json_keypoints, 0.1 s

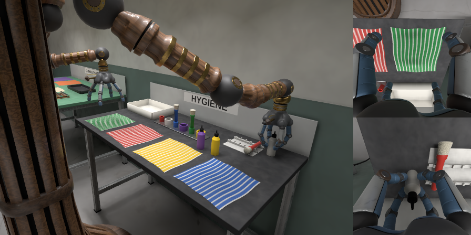R 814 -489 63, 0 0 -100, 71 70 0, 42, tips 0 -31 179, 32 0 179, 0 31 180, -33 0 179. L 420 450 169, 0 0 -100, -71 71 0, 195, tips 0 110 179, 110 0 179, 0 -110 179, -110 0 179. Base. Camera -211 -835 529, 67 67 -33, 71 -70 2
{"right": {"points": [813.9, -488.7, 182.7, 792.2, -510.6, 62.6, 836.2, -467.2, 62.7], "thumb": [0.0, -30.5, 179.1], "index": [31.9, 0.0, 179.3], "middle": [0.1, 30.9, 179.6], "ring": [-33.2, -0.1, 179.1]}, "left": {"points": [420.5, 450.5, 288.9, 344.4, 526.9, 169.0, 496.3, 374.1, 168.8], "thumb": [0.0, 109.7, 178.8], "index": [109.8, 0.0, 178.8], "middle": [0.0, -109.8, 178.8], "ring": [-109.8, 0.0, 178.8]}, "base": [0.0, 0.0, 0.000]}

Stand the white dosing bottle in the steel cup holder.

{"right": {"points": [814.0, -488.7, 182.7, 796.4, -506.5, 62.7, 832.1, -471.2, 62.8], "thumb": [0.0, -24.6, 179.1], "index": [25.9, 0.0, 179.3], "middle": [0.1, 23.9, 179.6], "ring": [-27.2, -0.1, 179.1]}, "left": {"points": [420.5, 450.3, 289.0, 344.4, 526.7, 169.1, 496.3, 373.9, 168.9]}, "base": [-0.1, -0.1, 0.000]}
